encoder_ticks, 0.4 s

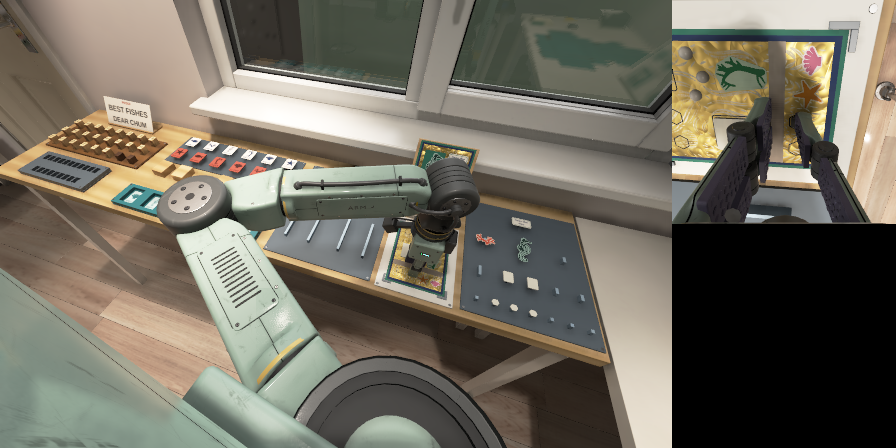R joints -72 89 85 135 -88 -92 19, 587 30 22, 8 1 -100, -99 -15 -8, 21. Torso joints 579. Base. Camera 223 36 550, 56 30 -77, 46 -89 0
1232,3061,3021,3579,1047,996,2261,21,579,0,0,2048

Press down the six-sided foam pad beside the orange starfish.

1246,3076,2997,3575,1021,989,2250,21,582,0,0,2048
